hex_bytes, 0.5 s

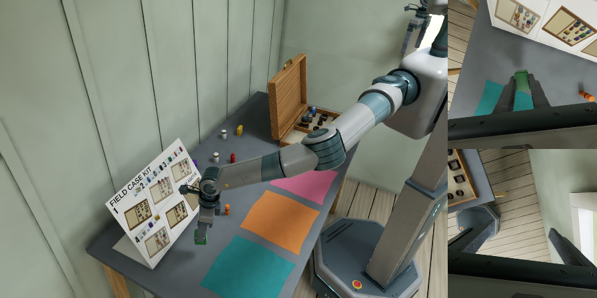R 1027 643 1760, 0 100 0, 81 0 58, 128. L -80 935 732, -18 98 0, 2 0 100, 29. Base. Camera 1045, 0 61 80, 100 0 0

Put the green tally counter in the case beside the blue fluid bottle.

8048058048008008000004E7CDA6FD794802A9ACF4800800800
